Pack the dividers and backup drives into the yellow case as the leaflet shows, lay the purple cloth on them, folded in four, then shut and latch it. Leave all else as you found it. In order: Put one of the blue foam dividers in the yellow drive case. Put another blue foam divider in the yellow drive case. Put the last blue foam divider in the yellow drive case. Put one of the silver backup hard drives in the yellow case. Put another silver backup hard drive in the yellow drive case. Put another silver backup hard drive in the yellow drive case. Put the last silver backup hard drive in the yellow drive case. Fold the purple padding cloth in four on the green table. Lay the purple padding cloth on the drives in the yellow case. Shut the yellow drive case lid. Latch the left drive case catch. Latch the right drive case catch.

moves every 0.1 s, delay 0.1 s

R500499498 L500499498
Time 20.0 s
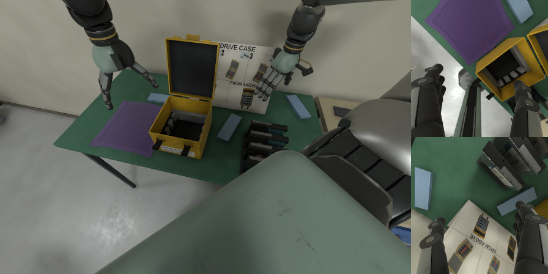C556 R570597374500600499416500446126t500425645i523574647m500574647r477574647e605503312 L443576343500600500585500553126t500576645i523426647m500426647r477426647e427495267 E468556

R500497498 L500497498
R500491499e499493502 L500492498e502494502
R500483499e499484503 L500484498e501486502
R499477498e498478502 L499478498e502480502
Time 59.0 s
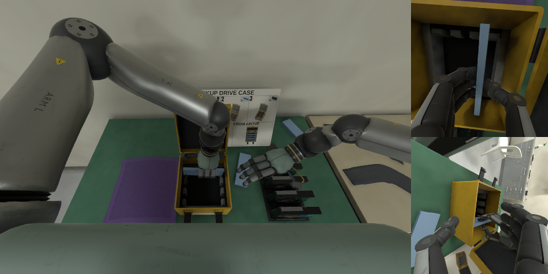C556 R540628298431568475434427486080t500450645i523548646m500549647r477549647e641555263 L501647308492599492498507600008t500514644i523488646m500489646r477489646e445534320 E500555

R511517535498511474500 L501505499
R510517537500513473500 L502505499500500499500
R509517538501514474500 L500506499500500498500
R507518536501514475500 L498507499500500497500
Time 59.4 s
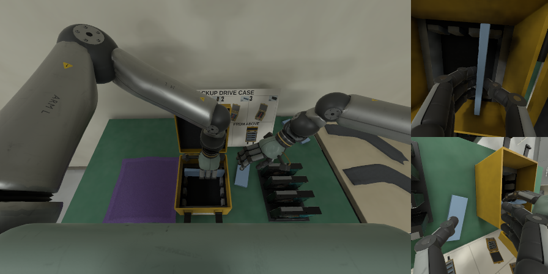C556 R545636313454587484411454500081t500450645i523548646m500549647r477549646e633554280 L502649308493599492498507600007t500514644i523488646m500489646r477488646e445536320 E500555

R506519534503514475500 L497509499500500496500t500491497m500506498
R506521532504515475500e464497544 L497511500500500496500
R505522527505514478500e464498539 L497511500501500496500
R503523522505512481500e464497534 L497512499502500496500
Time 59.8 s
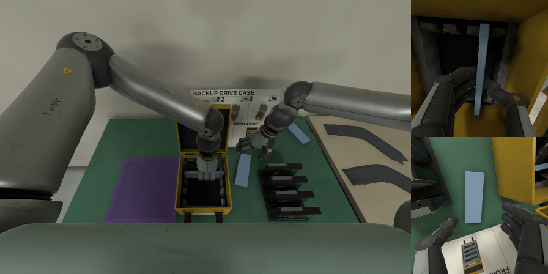C556 R549647327485599495403487519081t500450645i523548646m500549647r477549646e620553298 L501654308499600494499506600007t500513644i523488646m500489646r477488646e442540321 E500555

R502525514504509486500e470499526 L497513499505500498500
R501526507504505492500e478505517 L499513499508500499500
R501525502502502496500 L499512498508500500500
R500518500501501499500 L500508498506500500500t500493498i500504499m500505498r500504499
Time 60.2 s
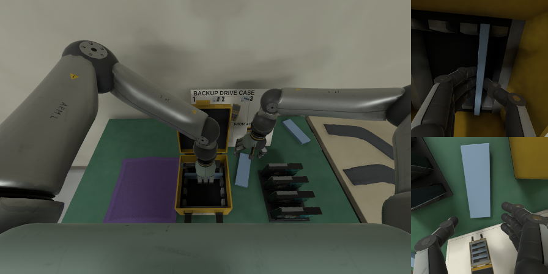C556 R550659332500600500404500527081t500450645i523548646m500549647r477549646e610554305 L501660308501600504499496600007t500514644i523488646m500489646r477488646e443543321 E500555

R499511498 L500505498504500500500t500498499i500501499m500502499r500501499
Lt500500499i500499500m500499500r500499500
Lt500501500
Li500499500m500499500r500499500
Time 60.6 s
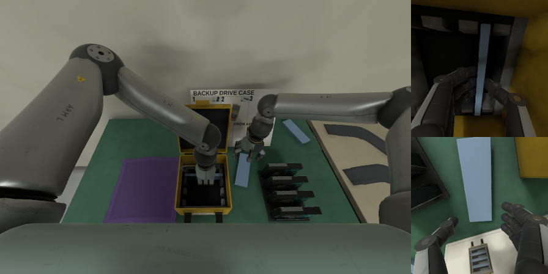C556 R550661332500600500404500528081t500450645i523548646m500549647r477549646e610556306 L501660308501600507499493600010t500516644i523487646m500487646r477487646e444544321 E500555

Lt500501500i500499500m500499500r500499500
Lt500502500i500497500m500497500r500497500
Lt500504500i500495500m500495500r500495500
Lt500504499i500496500m500496500r500496500
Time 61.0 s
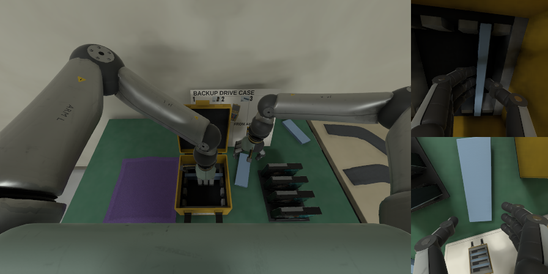C556 R550661332500600500404500528081t500450645i523548646m500549647r477549646e610556306 L501661308501600506499494600015t500518644i523484646m500485646r477485646e444544321 E500555

Lt500502500m500497500
L499498499t500501500i500498500m500498500r500498500
L499492499t500501501r500499501
L499485499i500499501r500499501
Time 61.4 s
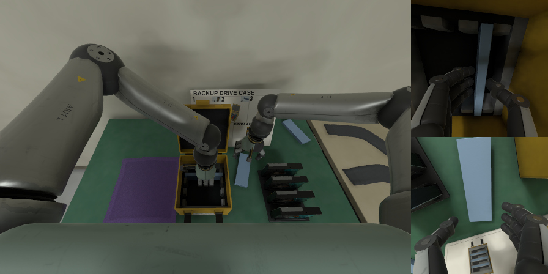C556 R550661332500600500404500528081t500450645i523548646m500549647r477549646e610556305 L501659308501600506499494600021t500520644i523481646m500481646r477481646e444543321 E500555

L499477497
L499470495
L499463494e495472496
L500461493e495470495
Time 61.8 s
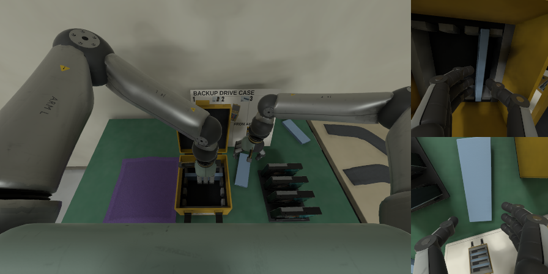C556 R550661332500600500404500528081t500450645i523548646m500549647r477549646e610556305 L501647306501600507499493600022t500521645i523481647m500481646r477481647e442534320 E500555

L500467494e495475495
L499477496
L499481498
L499479499
